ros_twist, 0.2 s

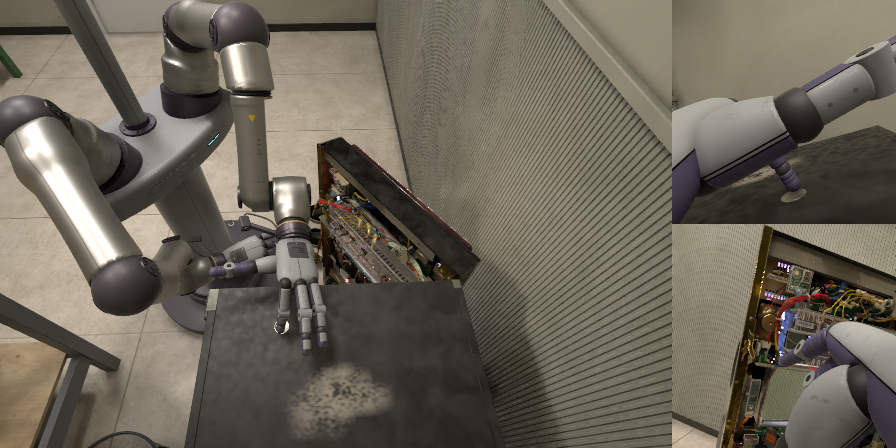R 352 -24 563, 11 70 -71, 68 47 57, 90, tips 27 -35 124, 28 115 137, 6 27 83, -11 24 77. L 590 -272 823, 26 -71 -66, -60 42 -68, 65, tips 136 -22 46, 23 -52 133, 6 -155 124, -21 -149 118. Camera 761 -417 1420, -26 51 -82, 88 47 1

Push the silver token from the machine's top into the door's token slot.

right_twist: {linear: {x: 0.000, y: 0.000, z: 0.000}, angular: {x: 0.00, y: 0.00, z: 0.00}}
right_gripper: {position: 0.090}
right_thumb: {thumb_x: 0.000, thumb_y: 0.000, thumb_z: 0.000}
right_index: {index_x: 0.000, index_y: 0.000, index_z: 0.000}
right_middle: {middle_x: 0.000, middle_y: 0.000, middle_z: 0.000}
right_ring: {ring_x: 0.000, ring_y: 0.000, ring_z: 0.000}
left_twist: {linear: {x: 0.002, y: 0.002, z: -0.015}, angular: {x: 0.00, y: 0.00, z: 0.00}}
left_gripper: {position: 0.065}
left_thumb: {thumb_x: 0.000, thumb_y: 0.000, thumb_z: 0.000}
left_index: {index_x: 0.000, index_y: 0.000, index_z: 0.000}
left_middle: {middle_x: 0.000, middle_y: 0.006, middle_z: 0.001}
left_ring: {ring_x: 0.000, ring_y: 0.000, ring_z: 0.000}
